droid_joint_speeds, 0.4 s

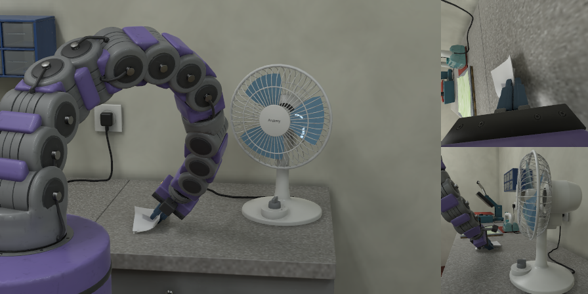R joints -1 20 20 23 -134 -14 -82, 602 48 25, 31 67 -67, 24 -74 -63, 6. Torso joints 141. Base. Camera -923 -821 638, 88 40 -24, 42 -91 0

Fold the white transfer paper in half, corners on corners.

[0.02, 0.01, -0.01, -0.01, -0.01, 0.00, 0.00, 0.94, 0.000, 0.000, 0.000, 0.000]
